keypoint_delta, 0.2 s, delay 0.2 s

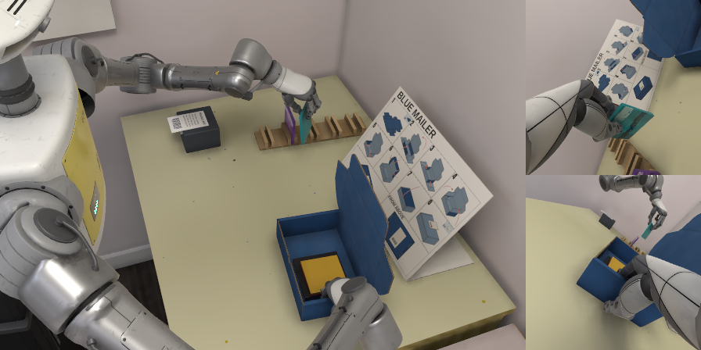R 163 1052 617, -6 97 23, -24 -24 94, 16, tips 16 34 135, 25 67 136, 6 67 135, -11 67 131. L 121 874 1117, 28 93 26, -93 19 32, 3, tips 17 -40 134, 26 -59 135, 7 -59 135, -11 -46 60. Base. Camera 1074, 0 71 71, 100 -1 0

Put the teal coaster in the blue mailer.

R500500500499499504501501496t500500500i500500500m500500500r500500500 L455505418534498469520497464t501480493i498509496m498510495r500501500 B500500500
